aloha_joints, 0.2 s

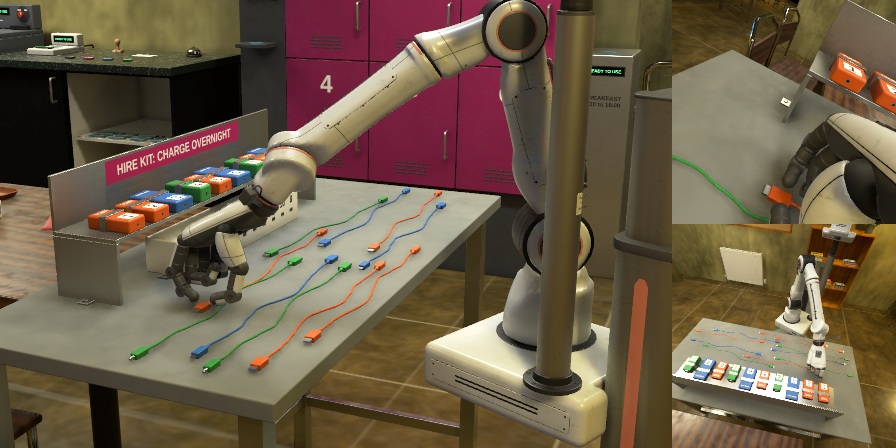R joints -48 8 119 -28 19 44, 451 443 830, -7 18 -98, 92 39 0, 9, tips 25 45 155, 25 89 157, 9 61 105, -14 57 93, -31 56 85. Torso joints 360. Base. Camera -793 1290 1401, 71 -65 -28, -68 -73 0
[-0.834, 0.134, 2.075, -0.491, 0.336, 0.767, 0.07, 0.025, 0.045, 0.155, 0.025, 0.089, 0.157, 0.009, 0.061, 0.105, -0.014, 0.057, 0.093, -0.031, 0.056, 0.085, 0.360, 0.000, 0.000, 0.000]

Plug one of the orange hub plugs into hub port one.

[-0.834, 0.138, 2.079, -0.499, 0.329, 0.780, 0.07, 0.025, 0.045, 0.155, 0.025, 0.089, 0.157, 0.009, 0.062, 0.105, -0.014, 0.057, 0.094, -0.030, 0.056, 0.084, 0.360, 0.000, 0.000, 0.000]
